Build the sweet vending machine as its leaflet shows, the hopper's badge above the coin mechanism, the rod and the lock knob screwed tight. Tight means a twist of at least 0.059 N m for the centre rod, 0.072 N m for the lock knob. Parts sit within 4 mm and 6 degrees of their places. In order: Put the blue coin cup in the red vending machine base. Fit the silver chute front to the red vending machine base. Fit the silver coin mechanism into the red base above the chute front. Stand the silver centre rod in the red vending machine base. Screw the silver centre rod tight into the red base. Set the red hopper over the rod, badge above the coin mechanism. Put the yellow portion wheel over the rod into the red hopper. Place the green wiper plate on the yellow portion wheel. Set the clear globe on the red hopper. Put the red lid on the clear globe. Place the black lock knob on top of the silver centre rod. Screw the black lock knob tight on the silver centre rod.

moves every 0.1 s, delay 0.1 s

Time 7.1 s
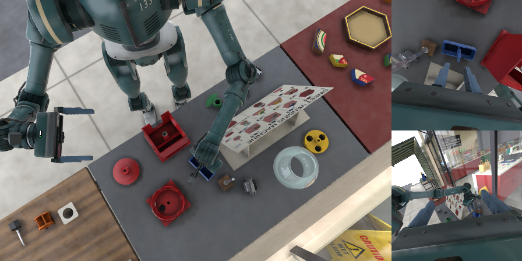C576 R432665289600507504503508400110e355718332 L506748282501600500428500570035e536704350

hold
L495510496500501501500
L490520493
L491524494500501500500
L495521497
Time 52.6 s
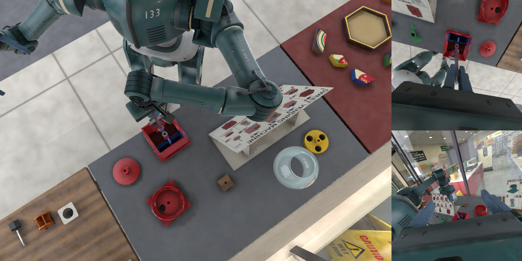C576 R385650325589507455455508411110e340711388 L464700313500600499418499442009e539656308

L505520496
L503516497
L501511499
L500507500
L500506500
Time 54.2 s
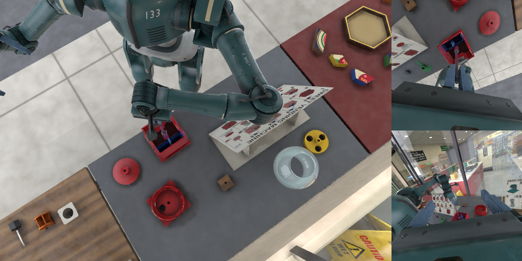C576 R386650325589507455455509411110e340711388 L465708311499600499411499545009e540663308

L498502504501560500500
L498502504501561500500
L498502504501561500500
L499502504501561500500
L499502504501561500500e499502500
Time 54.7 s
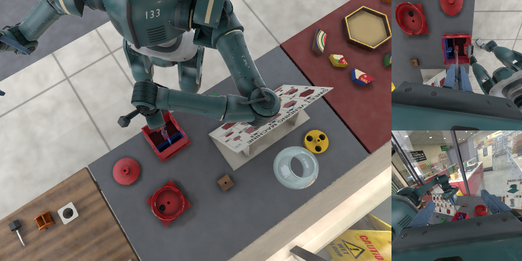C576 R386650325589507455455508411110e340711388 L465708312498600500487500599009e540666307

L499502504501561500500
L500502504501560500500
L500502503501560500500
L500502503501560500500
L500502503501561500500
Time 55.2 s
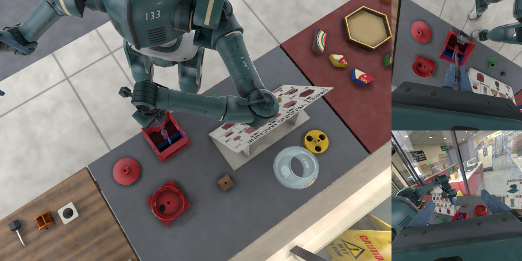C576 R386650325589507455455508411110e340712387 L465708313499600501581501558009e539668307

L500502502501561500500e498504499
L500502502501560499500
L500502502501561500500
L500502502501561500500
L499502501501560500500e498501499
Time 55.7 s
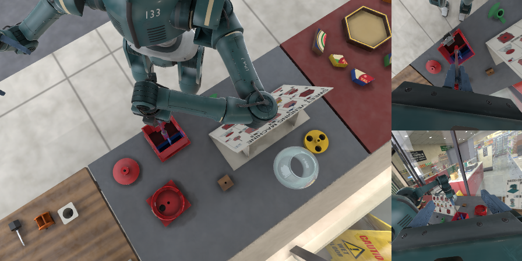C576 R386650325589507455455508411110e341711388 L466708313500600501589501455009e539670307

L499502501501561500500e499492500
L499502501501561500500
Re500500501 L499502501501557500500e499498500
L498502502501537500500
L498502502
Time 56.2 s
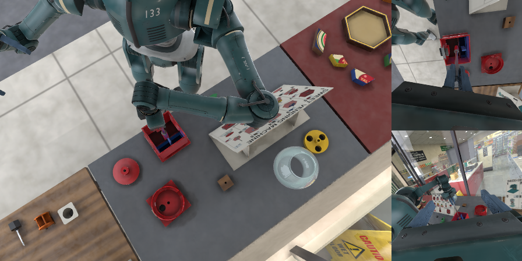C576 R386650325589507455455508411110e341711388 L466709312500600500514500401009e540668307

hold
hold
L498503502500501499515
L498503502500501499511
L499501501
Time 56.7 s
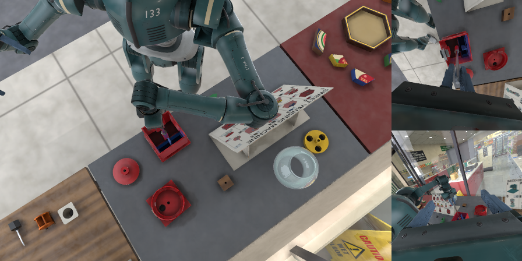C576 R385650325589507455455509411110e341711388 L466709313501600500512500401020e539669307

hold
L501499500500487500500
L500499500500464500500
L499499500500447501500
L499500500500442501500e501496501
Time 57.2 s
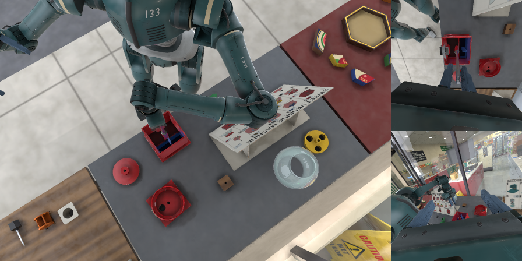C576 R385650325589507455455508411110e341711388 L465709313500600501554500416020e539668307

L500500500499442500500
L500500500499441500500
L500499500499442500500e502493501
L500499499500441500500
L500499499500442500500
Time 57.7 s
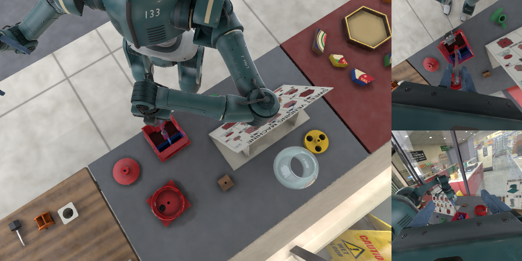C576 R386650325589507455455508411110e340711388 L465709313500600500600500506020e540665307

L500500499500441500500
L500500499499441500500e502494501
L500500499499440500500
L500499500499441500500
L500500500500441500500
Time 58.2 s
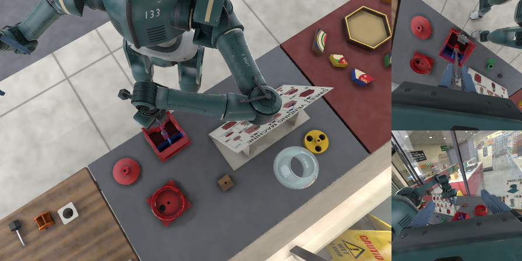C576 R385650325589507455455508411110e340711388 L465709312500600500543500590020e540663307

L501500500500441500500e500494501
L501500500500441500500
L500500500499442500500
L500500500500442500500e499494501
L499500500500441500500
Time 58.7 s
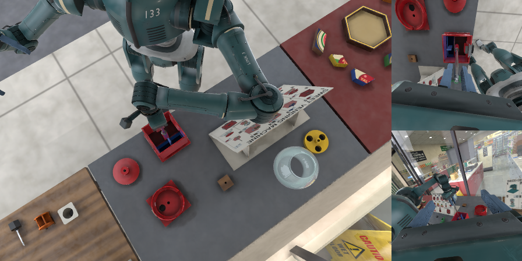C576 R385650325589507455455508411110e341711388 L466709312500600500441500581020e541660308

L500500500500441500500
L500500500499441500500e501491502
L500500500499442500500
L500500500500442500500
L500500500500442500500
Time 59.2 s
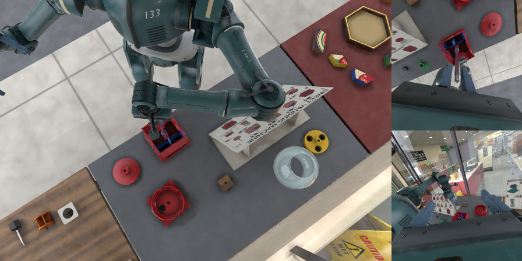C576 R385650325589507455455508411110e340711388 L465709312499600500403499477020e541657309

L500500500500453500480
L500500500500476500500
hold
hold
hold
hold
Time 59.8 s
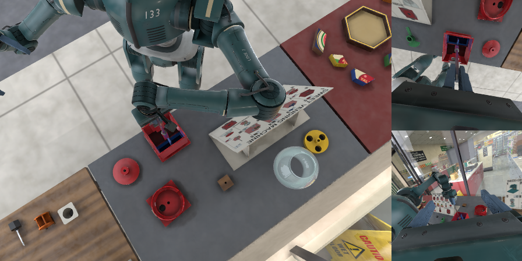C576 R385650325589507455455508411110e340711388 L465709312499600500415499448009e541656309

L501500500500513499500
L501500500500535499500
L501500500500552499500e499503499
L500500500500558500500
L500500500500559500500
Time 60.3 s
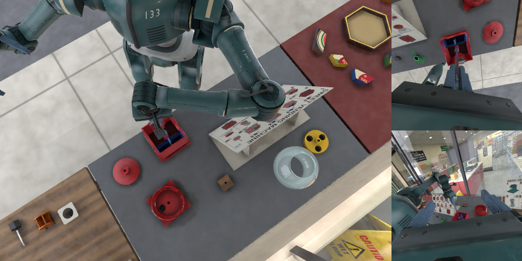C576 R385650325589507455455508411110e340711388 L465709312499600500402499521009e541658309

L500500500501558500500
L500500500501558500500
L500500500500559500500e498504499
L500500501500558500500
L500500501501558500500
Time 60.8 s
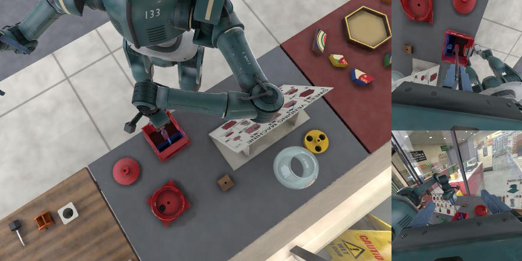C576 R386650325589507455455508411110e340711388 L466709312499600500460500592009e541661308

L499500501501558500500
L499500501500559500500
L499500501501559500500e498503499
L499500501501558500500
L499500502501559500500
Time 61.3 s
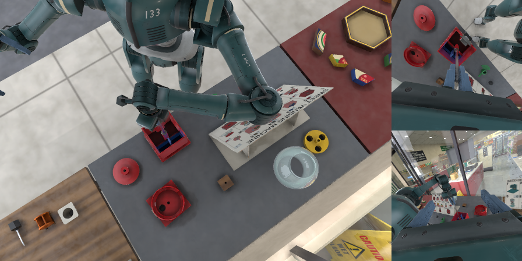C576 R386650325589507455455508411110e341711388 L466709312499600500560500580009e540663307

L499500502501559500500
L499500502501559500500
L500500502501559500500
L500500502501558500500e499502500
L500500502501559499500
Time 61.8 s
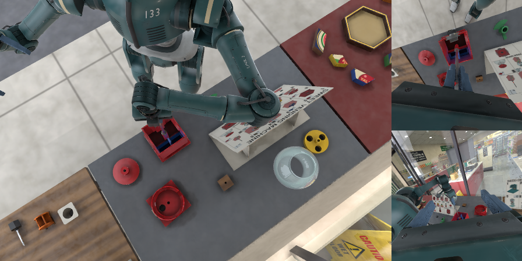C576 R385650325589507455455509411110e341711388 L465709312499600500597501476009e540666307

L500500502501559499500
L500500502501558499500
L500500502501559499500
L500500502501559499500
L501500502501545500500e499501500
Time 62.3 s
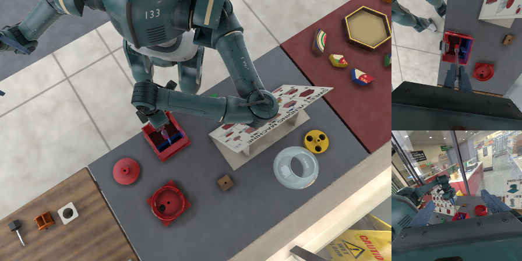C576 R385650325589507455455509411110e340711388 L465709312499600500535500406009e539669307

L501500502501523500500
hold
hold
hold
L500500501500500500515
L500500501500500500511
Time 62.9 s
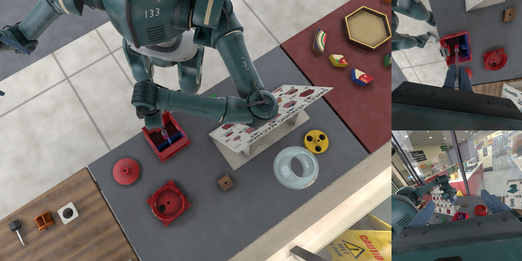C576 R385650325589507455455509411110e341711388 L465709312499600500516500401009e539668307

hold
hold
L500500500500486500500
L501500500500464500500
L501500500500448500500
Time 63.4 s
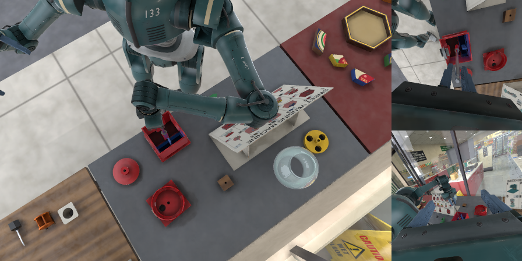C576 R385650325589507455455508411110e341711388 L465709312499600500529500404020e540668307

L500500500500443500500e501493501
L500500500500441500500
L500500500500441500500
L500499499500441500500
L500500500500442500500
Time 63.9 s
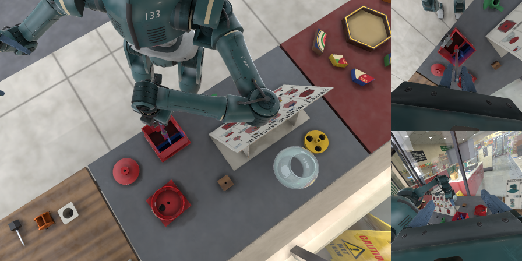C576 R385650325589507455455508411110e340711387 L466709312500600500599500488020e540666307

L500500500500442500500
L500500500500442500500e501492501
L500500499500441500500
L500500500499441500500
L500501500500442500500
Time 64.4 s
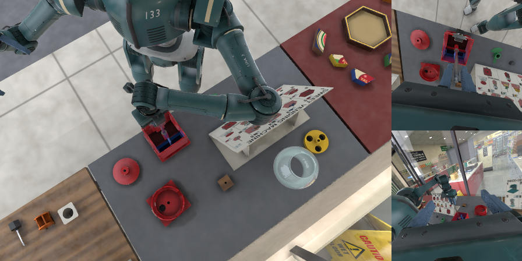C576 R385650325589507455455508411110e340711388 L466709312499600500559500581020e540663308

L500500500500442500500
L500500500500441500500
L500500500499441499500e500493500
L500500500500441499500
L500500500500442500500
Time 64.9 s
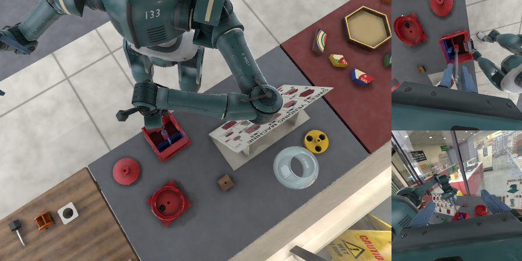C576 R385650325589507455455509411110e340711388 L466709312500600500468500595020e540661308

L500500500499442500500e501494501
L500499500499442500500
L500500500500442500500
L500500500500442500500e502492502
L500500500499442500500
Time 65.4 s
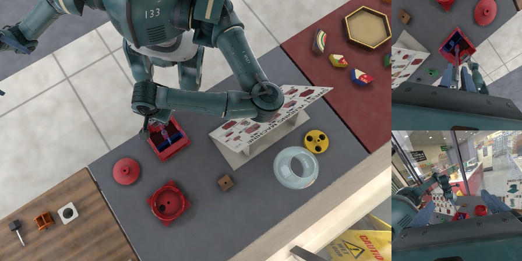C576 R386650325589507455455508411110e340711388 L465709312499600500400499508020e541658308

L500500500499442500500
L500500500500455500480
L500500500500477500500
hold
L500500500
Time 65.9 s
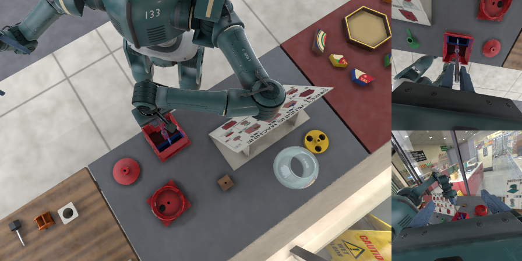C576 R385650325589507455455508411110e340711388 L465709312499600500415499448010e541656309

hold
hold
L500500500501513500500
L500500500501535500500
L500500500501552500500
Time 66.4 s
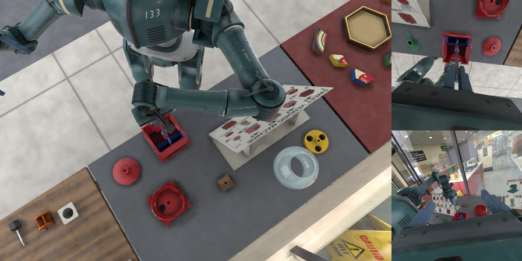C576 R385650325589507455455508411110e340711388 L465709312499600500405499469009e541657309

L500500500501558500500e499503499
L500500500501558500500
L500500501500558500500
L500500500500558499500
L500500500500559499500
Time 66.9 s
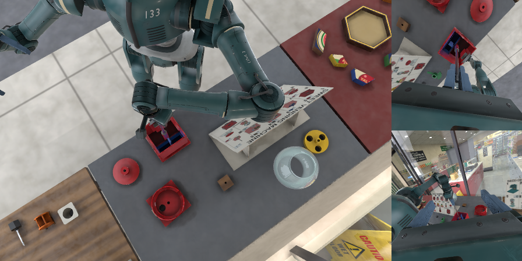C576 R386650325589507455455509411110e340711388 L465709312499600500433500574009e541660308

L500500500500558500500
L500500500501559500500
L500500500501558499500e499503499
L500500501500558500500
L500500501500559500500
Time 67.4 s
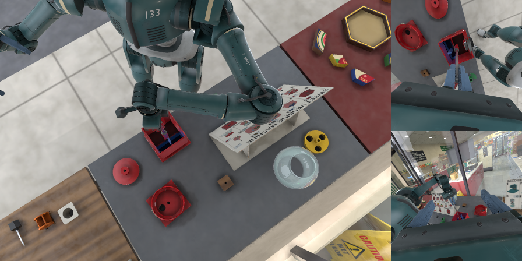C576 R385650325589507455455508411110e340711388 L466709312499600500532500595009e541663308

L500500500501559500500
L500500500501559500500
L500500501501558500500e499501500
L500500501501558500500
L500500501501558500500
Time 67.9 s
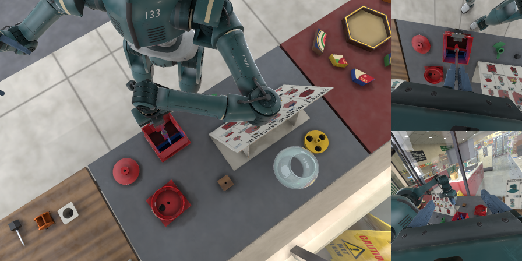C576 R386650325589507455455508411110e340712388 L466709312499600500596501528009e540665307

L500500501501558499500
L500500501501559499500
L500500501501558500500
L500500501501559500500e499501500
L500500501501559499500
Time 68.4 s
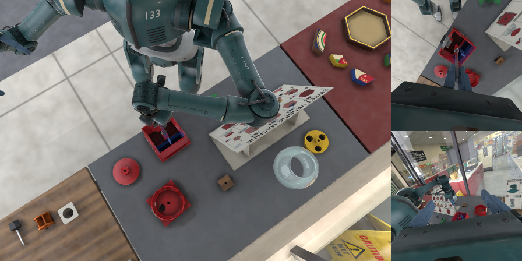C576 R386650325589507455455508411110e340712388 L466709312499600500571501430009e540667307

L500500501500559499500
L500500501500546500500
L500500501500523500500
hold
hold
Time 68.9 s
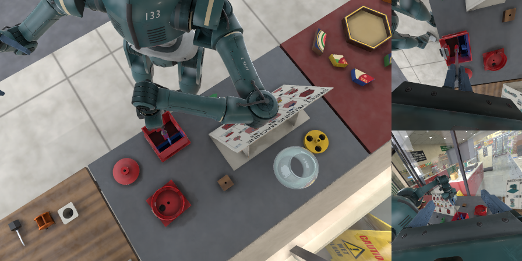C576 R385650325589507455455509411110e340712387 L466709312499600500516500401009e540669307

L500500501500500500514
L500500501500500500511
L500500500
hold
L500500499500496500500
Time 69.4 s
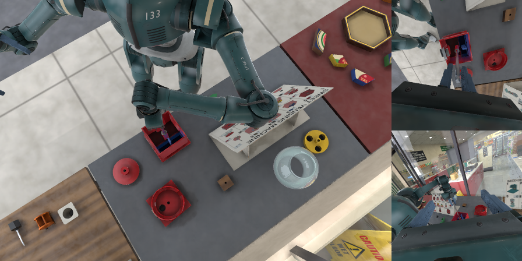C576 R385650325589507455455508411110e340712387 L466709312499600500515500401020e540669307

L500500500500476500500
L500500500500455500500
L500500500500445500500
L500500500500443500500e502493501
L500500500500443500500
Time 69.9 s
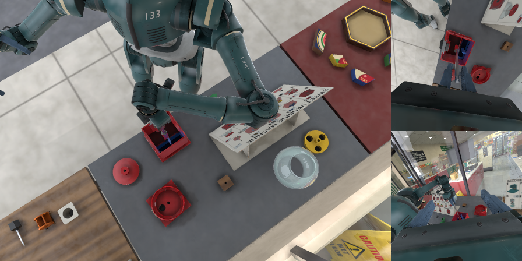C576 R386650325589507455455508411110e340712387 L465709312499600500578501437020e540667307

L500500499500443500500
L500500499500442500500
L500500500500443500500
L500500500500443500500
L500500500499442500500e501492501
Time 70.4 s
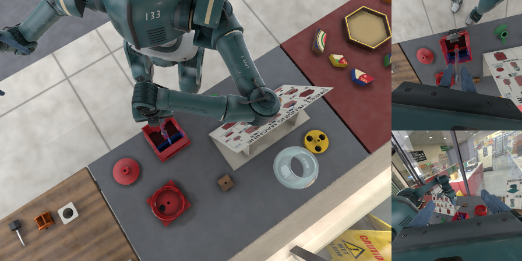C576 R385650325589507455455509411110e340712387 L465709312499600500589500545020e540666307

L500500500499442499500
L500500500500443500500
L500500500500444500500
L501500500500443500500e502492502
L500500500500443500500
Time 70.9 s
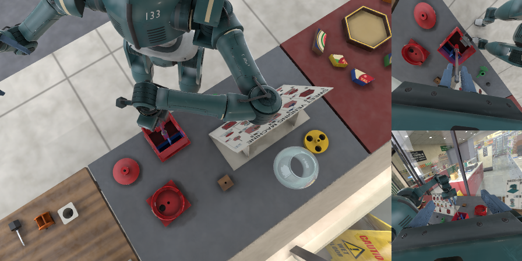C576 R386650325589507455455508411110e340712387 L466709312500600500517500598020e540662308

L500500500499442500500
L500500500499443500500
L500500500500443500500
L500500500500443500500
L500500500500443500500e499493501
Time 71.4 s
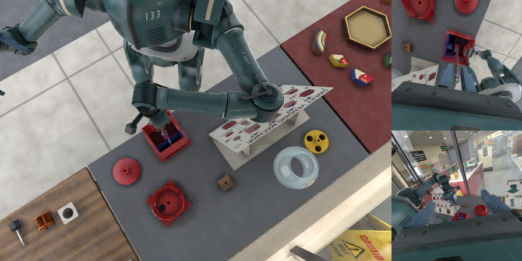C576 R385650325589507455455508411110e340712387 L466709312500600500423499564020e541660308

L500500500499443500500
L500500500499443500500
L500500500500443500500e500492502
L500499500500443500500
L500499500500442500500
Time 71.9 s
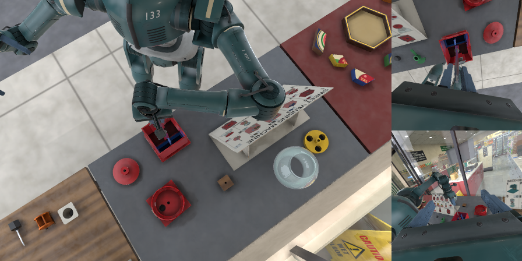C576 R386650325589507455455508411110e340712387 L466709312499600500405500467020e541656309

L500500500500446500480
L500501500500466500500
L500500500500487500500
hold
L500500500500504500500
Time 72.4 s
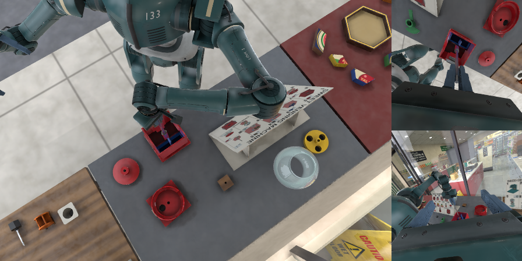C576 R385650325589507455455508411110e340712387 L466709312499600500434500425009e541655309

L500500500500523500500
L500500500500543500500
L500500500500554500500e499503499
L500500500500556500500
L500500500500557500500
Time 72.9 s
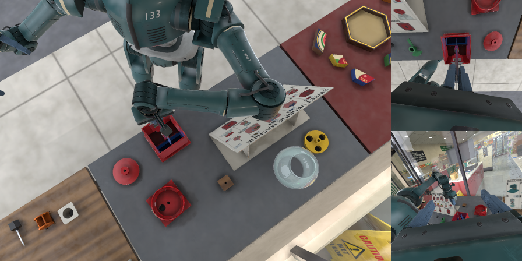C576 R385650325589507455455508411110e340711388 L465709312499600500401499487009e541656309

L500500500501557499500
L500500500501556499500
L501500501500556500500
L501500501500556500500
L500500500501556499500e499502499
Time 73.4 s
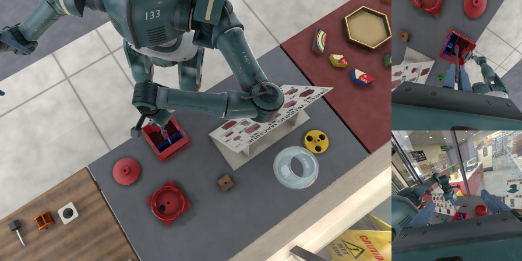C576 R385650325589507455455509411110e340712388 L465709312499600500445500584009e541660308

L501500500501557499500
L501500500500556500500
L501500500500556500500
L500500500500556500500
L500500500500556500500
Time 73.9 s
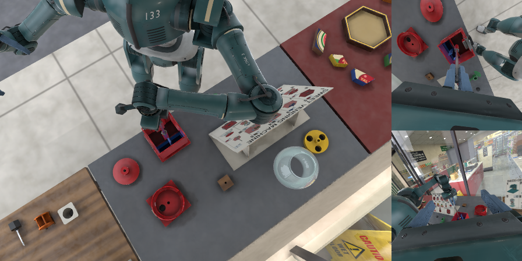C576 R385650325589507455455508411110e340712387 L465709312499600500543500590009e541663308

L500500500501556500500
L500500500501556500500e500501500
L500500500501556500500
L500500500501557500500
L500500500500557500500
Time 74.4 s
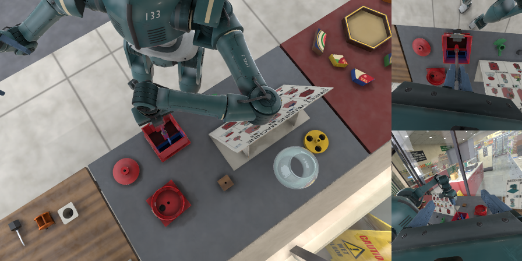C576 R386650325589507455455509411110e340712387 L466709312499600500598501521010e540665307

L500500501500557499500
L500500501500557499500
L500500500500557500500
L500500500500553499500
L500500500500534499500
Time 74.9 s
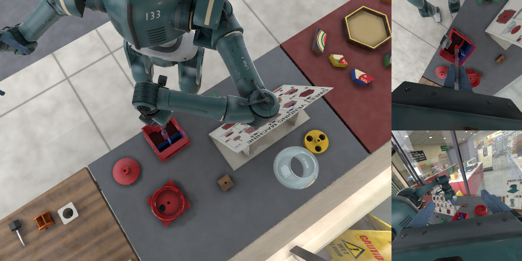C576 R386650325589507455455508411110e340712387 L466709312499600500565500424010e540668307

L500500500500513500500e499498500
L500500500500503500500
hold
hold
L500500500500500500516
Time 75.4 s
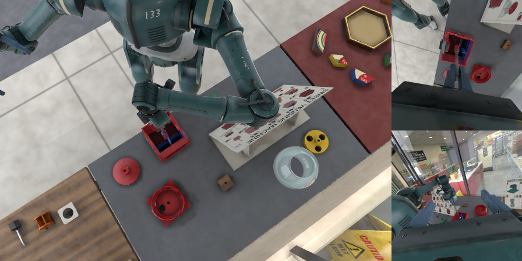C576 R385650325589507455455508411110e340711388 L466709312499600500561500421009e540668307

hold
hold
hold
L500498500
L500486500
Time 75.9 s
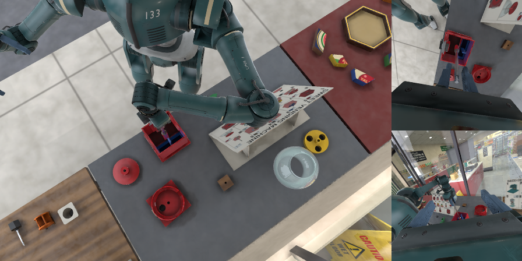C576 R385650325589507455455508411110e340711388 L466709312499600500561500421025e540668307

L499472499
L499465499e496478501
L500465499500498500511e498470504
L501473497501490499500e499474504
L502481493502481498500e500476505
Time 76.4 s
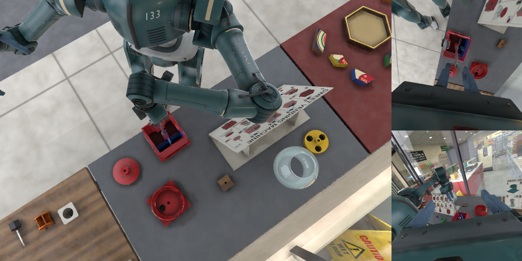C576 R385650325589507455455508411110e340712387 L466693312500600500566500425036e539657308

L505493485503474497500e502482505
L507502479503469497500e505491504
L507512477503467498500
L507518478503467498500
L506521481504467499500
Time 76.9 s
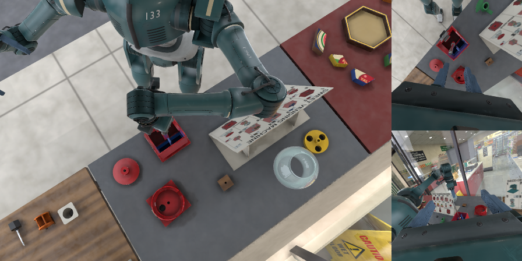C576 R386650325589507455455508411110e340712387 L469696302502600508595500470036e541654309

L505522482504467499500
L505523482504467500500
L504523482503468500500
L504523483503468501500e508508502
L503523483503467502500e508510502
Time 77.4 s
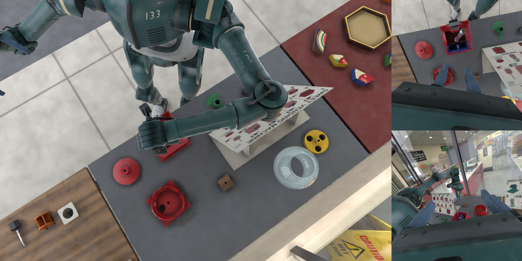C576 R385650325589507455455508411110e340712387 L471707292495599515596500529036e544659309

L503524483503467502500e509516502
L503525483503467502500e509518502
L503524483503467503500e509513503
L503523483503467503500
L503524482502467504500
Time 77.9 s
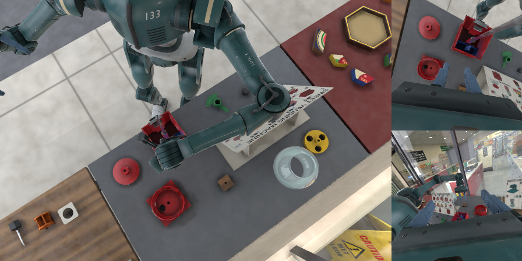C576 R386650325589507455455508411110e340712387 L472721282480597514557500582036e548667311

L503524481501468504500
L503524482501468504500
L503524481500467504500
L504524481500467504500
L504524481499467505500
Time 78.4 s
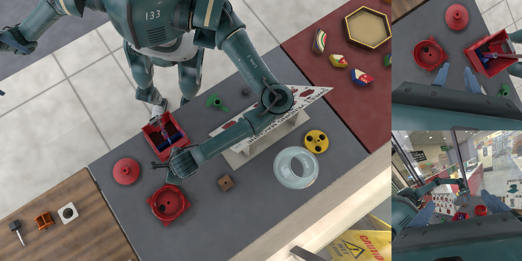C576 R385650325589507455455508411110e340712387 L474734272468595500500500600036e553673313

L504524481499467505500e506507504
L504523481498467504500e503504502
L505523480498467504500
L505523480497468504500
L506523479497467504500
